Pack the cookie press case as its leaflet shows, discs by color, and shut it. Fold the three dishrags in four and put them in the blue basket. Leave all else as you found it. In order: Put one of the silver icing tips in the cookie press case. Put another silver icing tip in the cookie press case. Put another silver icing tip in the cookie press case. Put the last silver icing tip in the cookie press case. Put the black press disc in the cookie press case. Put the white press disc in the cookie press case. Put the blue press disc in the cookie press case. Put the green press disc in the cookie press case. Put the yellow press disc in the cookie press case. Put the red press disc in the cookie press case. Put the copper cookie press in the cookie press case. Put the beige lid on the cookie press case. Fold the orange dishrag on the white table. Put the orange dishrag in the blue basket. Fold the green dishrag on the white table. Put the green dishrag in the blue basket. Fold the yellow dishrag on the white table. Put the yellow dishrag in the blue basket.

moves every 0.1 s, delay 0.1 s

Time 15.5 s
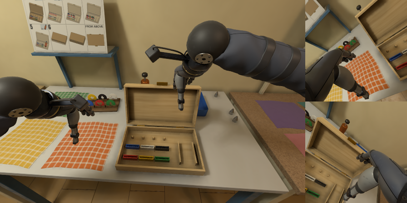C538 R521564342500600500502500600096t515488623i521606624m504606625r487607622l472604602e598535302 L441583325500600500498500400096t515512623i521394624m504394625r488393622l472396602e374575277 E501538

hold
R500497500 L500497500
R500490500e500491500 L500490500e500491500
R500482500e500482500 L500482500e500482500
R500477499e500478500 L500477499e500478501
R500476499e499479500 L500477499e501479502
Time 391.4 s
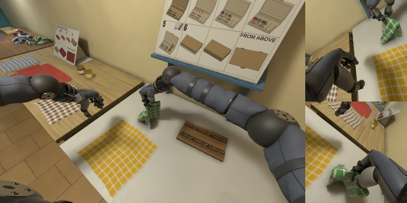C542 R493607367499600500419499559000t515535624i523549625m502547625r487547622l473549610e570560298 L436603350501600501461501408048t515485624i521422625m504422625r488421622l472419609e371530274 E518542

R505480492
R505483492
R504487493
R504491495
R502496497
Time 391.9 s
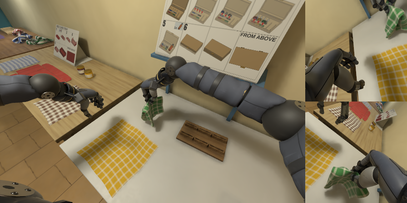C542 R495599363499600500420499559000t515535624i523549625m502547625r487547622l473549610e575555298 L436602350501600501461501408048t515485624i521422625m504422625r488421622l472419609e371530274 E518542

hold
hold
hold
hold
hold
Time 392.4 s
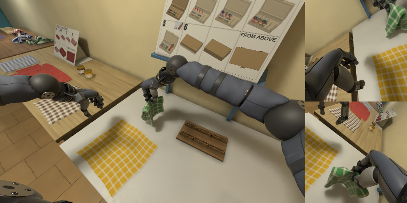C542 R495598363499600500419500559000t515535624i523549625m502547625r487547622l473549610e575555298 L436602350501600501461501408048t515485624i521422625m504422625r488421622l472419609e371530274 E518542

hold
hold
hold
hold
hold
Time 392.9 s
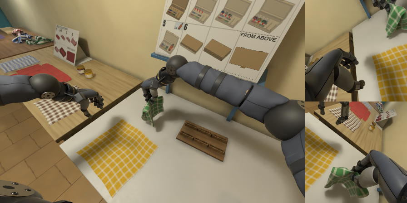C542 R495599363499600500419500559000t515535624i523549625m502547625r487547622l473549610e575555298 L436602350501600501461501408048t515485624i521422625m504422625r488421622l472419609e371530274 E518542

hold
hold
E498500
E485499
E459497
E426495
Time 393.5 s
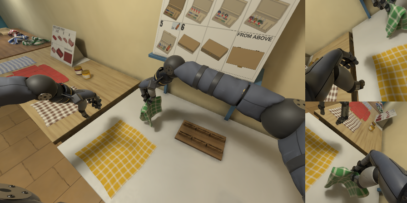C541 R487599362499600500416500554000t515535624i523549625m502547625r487547622l473549610e571555302 L429602346501600501467501406048t515485624i521422625m504422625r488421622l472419609e368530266 E515542

E395493
E373491
E362491
E365491
E381492
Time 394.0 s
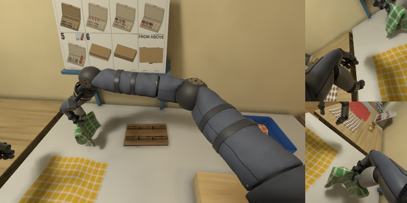C539 R409599327500600499400500491000t515535624i523549625m502547625r487547622l473549610e512556331 L372603279500600501531501405048t515485624i521422625m504422625r488421622l472419609e374531178 E477539

E408494
E444496
hold
hold
hold
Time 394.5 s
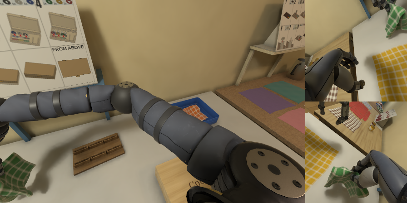C538 R382600293500600499408500460000t515535624i523549625m502547625r487547622l473549610e479557329 L363604235500600501560501420048t515485624i521422625m504422625r488421622l472419609e397531141 E458538

hold
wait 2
R507499503500501500500
R514498507500502500500
R522497511500503500500
R530496513500504500500
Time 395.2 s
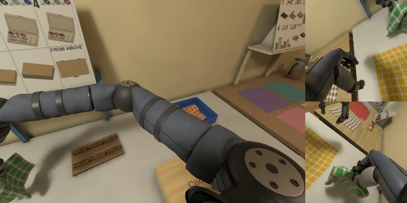C537 R386600294500600499408500462000t515535624i523549625m502547625r487547622l473549610e484556334 L363604235500600501560501420048t515485624i521422625m504422625r488421622l472419609e397531140 E458538

R537495517500506500500e533493525
R542494519500507500500e540490526
R544494520500506499500e541493523
R544495519500506499500e542494520
R543494520500507499500
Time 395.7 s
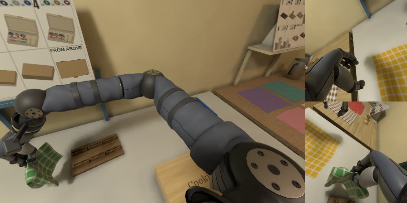C537 R408597304499600500404499472000t515535624i523549625m502547625r487547622l473549610e506552347 L363604235500600501560501420048t515485624i521422625m504422625r488421622l472419609e397531140 E458538

R543494520500507499500
R544494519500506499500
R544494520500506500500
R544494520500507499500
R544495520500507499500e548497503
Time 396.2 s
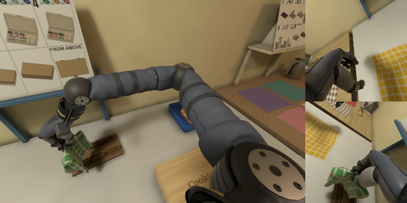C538 R432593315499600500401499485000t515535624i523549625m502547625r487547622l473549610e531551353 L363603235500600501560501420048t515485624i521422625m504422625r488421622l472419609e397531140 E458538

R543494520500506499500e550494500
R543495520500506499500
R543495519500507499500
R544495519500507499500
R544497520500508499500
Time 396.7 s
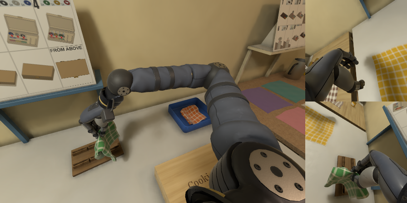C538 R456591326500600500400500498000t515535624i523549625m502547625r487547622l473549610e560551351 L363604235500600501560501420048t515485624i521422625m504422625r488421622l472419609e397532140 E458538

R544497520499510499500
R544498519499511498500
R543499519499512497500
R543499520499512497500
R543500520499512498500
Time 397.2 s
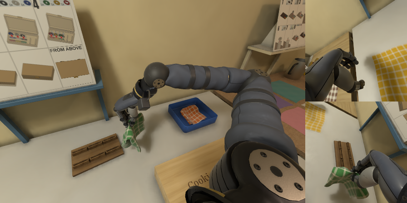C538 R481590337502600499402502519000t515536624i523549625m502547625r487547622l473549610e585553339 L363604235500600501560501420048t515485624i521422625m504422625r488421622l472419609e397532140 E458538

R544500519499513498500
R544500519500513497500
R544500519500512497500
R543500520499512498500
R543500520499513498500e523506470 Le500500500
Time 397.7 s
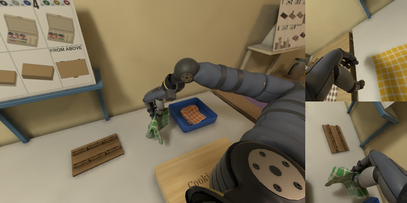C538 R503590347505600497408506539000t515536624i523549625m502547625r487547622l473549610e600554325 L363604235500600501560501420048t515485624i521422625m504422625r488421622l472419609e397532140 E458538

R544500519499513497500
R543500517499514497500
R543501516499516497500
R543501514498516497500
R543502511498515497500e511504475
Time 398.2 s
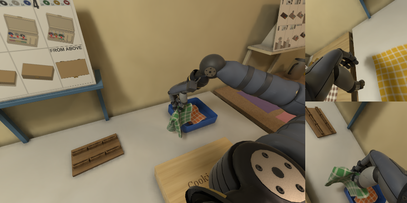C538 R529591357508599492424511565000t515536624i523549625m502547625r487547622l473549610e612556305 L363604235500600501560501420048t515485624i521422625m504422625r488421622l472419609e397532140 E458538

R540502509498515498500e509505478
R538502507497516498500e508502479
R534503505497516497500e506499483
R530503505498516497500e504500487
R526505504497516497500e504498489
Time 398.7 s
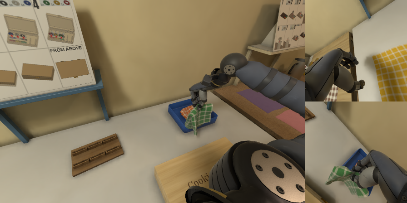C537 R550592361509598485447517583000t515536624i523549625m502547625r487547622l473549610e616558295 L363604235500600501560501420048t515485624i521422625m504422625r488421622l472419609e397532140 E458538

R524506503497514498500e503498490
R526510504498509498500
R526514504498503498500
R520515504498500499500
R512513503498500499500
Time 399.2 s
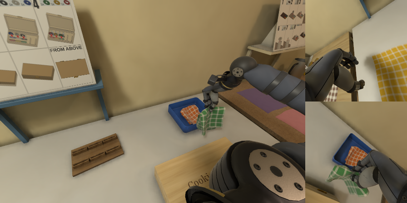C537 R564597363509597479463523590000t515536624i523549625m502547625r487547622l473549610e618557289 L363604235500600501560501420048t515485624i521422625m504422625r488421622l472419609e397532140 E458538

R505508502
hold
hold
hold
hold
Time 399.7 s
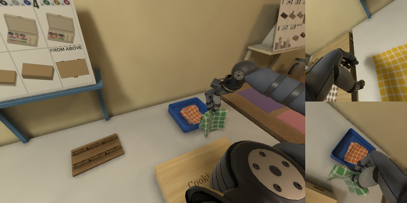C537 R566600364510597477463524590000t515536624i523549625m502547625r487547622l473549610e618556289 L363604235500600501560501420048t515485624i521422625m504422625r488421622l472419609e397532140 E458538

hold
hold
hold
hold
hold
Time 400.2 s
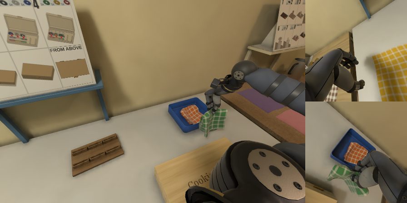C538 R566600364510597478463524590000t515536624i523549625m502547625r487547622l473549610e618556289 L363604235500600501560501420048t515485624i521422625m504422625r488421622l472419609e397532140 E458538

hold
hold
hold
hold
hold
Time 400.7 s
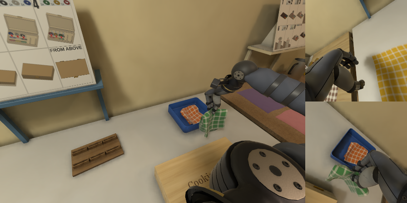C538 R566600364510597478463524590000t515536624i523549625m502547625r487547622l473549610e618556289 L363604235500600501560501420048t515485624i521422625m504422625r488421622l472419609e397532140 E458538

hold
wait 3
R500503500
R499506502
R499508503
R498510505499500500500
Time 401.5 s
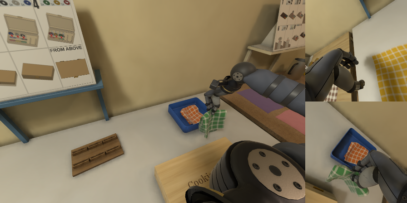C537 R566602365510597477463525590000t515536624i523549625m502547625r487547622l473549610e618556290 L363604235500600501560501420048t515485624i521422625m504422625r488421622l472419609e397532140 E458538

R496513508
R495514511
R495511513
R494509514499500500500e494503517
R494509515
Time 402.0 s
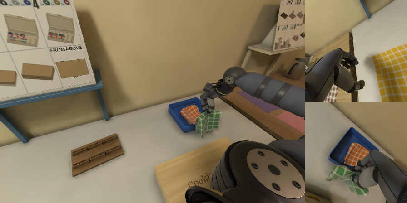C537 R563609371510596476463526589000t515536624i523549625m502547625r487547622l473549610e616557297 L363604235500600501560501420048t515485624i521422625m504422625r488421622l472419609e397532140 E458538

R494508516
R494508515
R493507516500500499500
R493507516
R493507515
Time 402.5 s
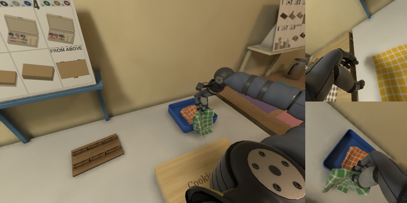C537 R560614380510596475463527589000t515536624i523549625m502547625r487547622l473549610e612556306 L363604235500600501560501420048t515485624i521422625m504422625r488421622l472419609e397532140 E458538

R494507515500500500500
R494507516
R493507516
R493507516
R494507515
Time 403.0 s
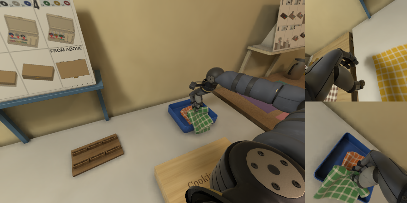C538 R556618388510596475463527589000t515536624i523549625m502547625r487547622l473549610e607556315 L363604235500600501560501420048t515485624i521422625m504422625r488421622l472419609e397532140 E458538

R494508515
R494508515
R494508515
R494509515
R494511514501500501500
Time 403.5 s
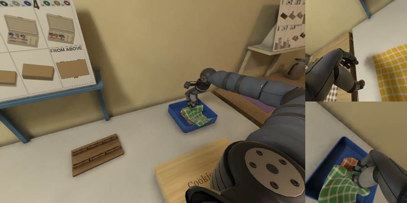C538 R553622397510596475463527589000t515536624i523549625m502547625r487547622l473549610e602556323 L363604235500600501560501420048t515485624i521422625m504422625r488421622l472419609e397532140 E458538

R495512513502500501500
R495512512
R495510510502500500500
R497509509
R498507506
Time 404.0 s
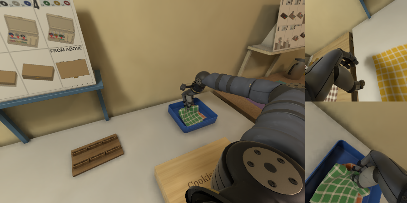C538 R550629403510597477463525589000t515536624i523549625m502547625r487547622l473549610e598556328 L363604235500600501560501420048t515485624i521422625m504422625r488421622l472419609e397532140 E458538

R498505504501500501500
hold
R500500501
hold
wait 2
R501498498
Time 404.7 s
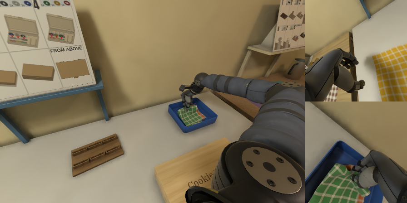C538 R550630404509597478463524590000t515536624i523549625m502547625r487547622l473549610e597556328 L363604235500600501560501420048t515485624i521422625m504422625r488421622l472419609e397532140 E458538

R501496497
R502494495
R503492493499500499500
R504490492
R504489491
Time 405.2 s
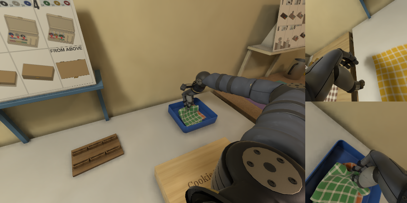C538 R551626401510597477463525590000t515536624i523549625m502547625r487547622l473549610e599556326 L363604235500600501560501420048t515485624i521422625m504422625r488421622l472419609e397532140 E458538

R504489489499500500500
R504489489
R504489489499501499500
R504489489e506502491
R504490489499500500500e506503491
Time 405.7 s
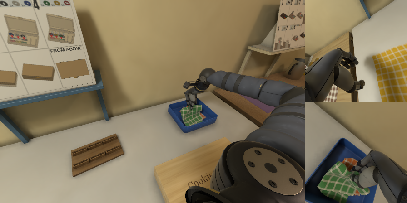C538 R553620395510597476464526590000t515536624i523549625m502547625r487547622l473549610e604555320 L363604235500600501560501420048t515485624i521422625m504422625r488421622l472419609e397532140 E458538

R505490489e506502490
R505490488499500500500e506501490
R505491488
R505493490499500499500
R503494492
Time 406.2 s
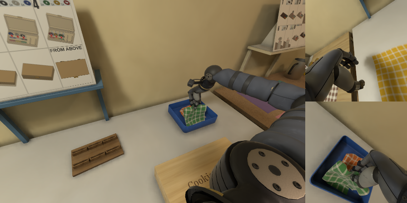C537 R556615389510596475464527589000t515536624i523549625m502547625r487547622l473549610e607556315 L363604235500600501560501420048t515485624i521422625m504422625r488421622l472419609e397532140 E458538

R503495493
R502496495
hold
hold
R500500500
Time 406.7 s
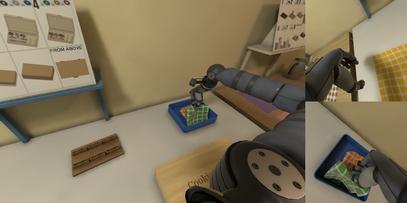C537 R557613387511596475464527589000t515536624i523549625m502547625r487547622l473549610e608556313 L363604235500600501560501420048t515485624i521422625m504422625r488421622l472419609e397532140 E458538

hold
hold
hold
R499501501
R499503503
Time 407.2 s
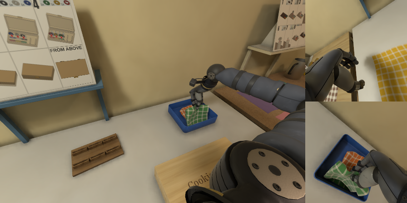C537 R557613387511596475464527589000t515536624i523549625m502547625r487547622l473549610e608556314 L363604235500600501560501420048t515485624i521422625m504422625r488421622l472419609e397532140 E458538

R498505505
R498507506
R497508507
R497509508
R496510509500499501500
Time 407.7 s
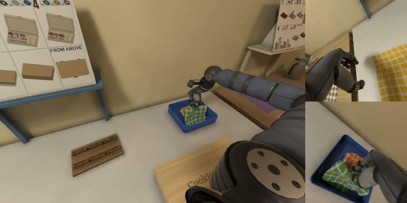C538 R555617391511596475464528589000t515536624i523549625m502547625r487547622l473549610e606556317 L363604235500600501560501420048t515485624i521422625m504422625r488421622l472419609e397532140 E458538

R496511508
R497511509499500500500
R497510509
R496510508
R496510508500500499500
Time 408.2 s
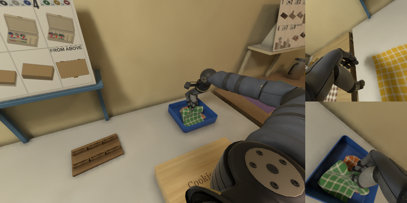C538 R553623395510596473463529588000t515536624i523549625m502547625r487547622l473549610e602556322 L363604235500600501560501420048t515485624i521422625m504422625r488421622l472419609e397532140 E458538

R497510508499500499500
R497511508
R497510507
R498508506499500499500
R498506504
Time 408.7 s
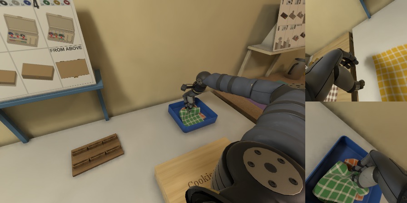C538 R552629399512595472463531588000t515536624i523549625m502547625r487547622l473549610e598556327 L363604235500600501560501420048t515485624i521422625m504422625r488421622l472419609e397532140 E458538

R498504503
hold
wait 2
Rt502524490i497486494m502495497r500502500l499502500
R500499501t501509496i499502500m501506499r499512501l498510501
Rt500492500i500516501m501520501r498524502l498523501
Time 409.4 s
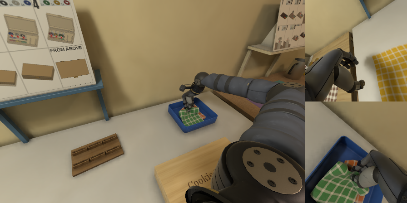C538 R551630400512595471464531588000t515536624i519550626m503547625r487548621l472550610e597556328 L363604235500600501560501420048t515485624i521422625m504422625r488421622l472419609e397532140 E458538

R499499501t500485501i502521500m500521501r499522500l501519500
R499498502t500482501i501521498m501516500r501513499l501513499
R499498502t500490501i500511499m501509500r502505499l501507499
R499498502
R500498502
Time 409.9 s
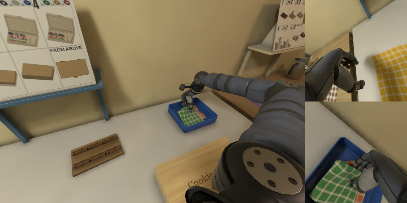C538 R551629401512595471464531588036t515521624i521573625m504571625r487572622l472574610e596556329 L363604235500600501560501420048t515485624i521422625m504422625r488421622l472419609e397532140 E458538

R500498502m500501500
R499498502
R499497502
hold
R500499501
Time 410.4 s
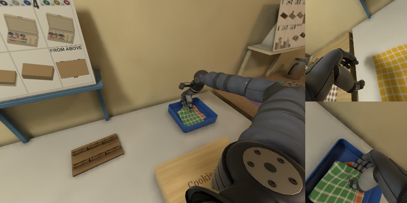C538 R551628402512595471464531588037t515521625i521573625m504572626r488572622l472575610e596556329 L363604235500600501560501420048t515485624i521422625m504422625r488421622l472419609e397532140 E458538

R500499500
hold
hold
R500497500501500501500t500497500i500504500m500504500r500505500l500504500
R500493499503500502500t500495500i500505500m500505500r500506500l500505500
